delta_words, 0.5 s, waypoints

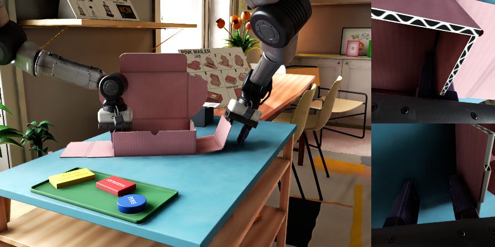R 146 310 1071, -38 92 -4, -92 -38 -9, 44. L -205 324 1039, 0 100 1, -100 0 -9, 3. Base. Camera 341, 0 25 97, 100 0 0

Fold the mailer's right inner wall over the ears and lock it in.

R left 15 up 11 near 1 tipleft 5 open 1 L left 1 down 3 away 1 tipaway 0 close 3 B500500500
